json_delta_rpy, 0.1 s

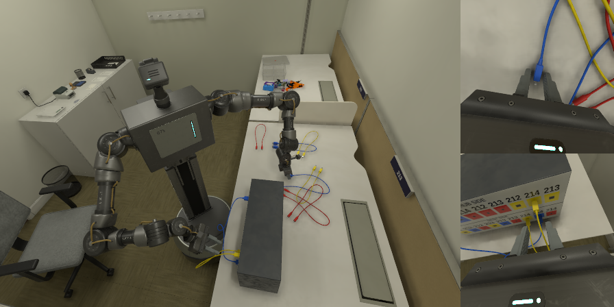R 538 -66 186, 49 53 -69, 74 -67 0, 34. L 324 553 15, 12 21 -97, 87 -49 0, 26. Base. Camera 924 -139 1127, -63 31 -71, 52 85 -9

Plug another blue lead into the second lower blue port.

{"left": {"position": {"x": 0.0, "y": 0.1, "z": 0.4}, "grip": 0.00}}
